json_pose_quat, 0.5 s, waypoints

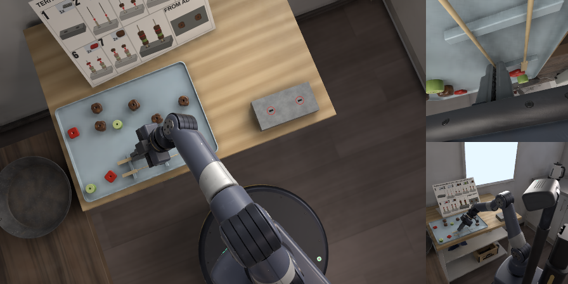R 578 86 843, 24 67 -71, -94 33 0, 3. Base. Camera 360 -41 1869, 10 -7 -99, -66 -75 -1
{"arm": {"position": [0.578, 0.086, 0.843], "rotation": [0.312, -0.534, 0.754, 0.221], "gripper": 0.003}, "base": [0.000, 0.000, 0.000]}

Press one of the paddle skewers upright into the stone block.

{"arm": {"position": [0.578, 0.085, 0.857], "gripper": 0.004}}
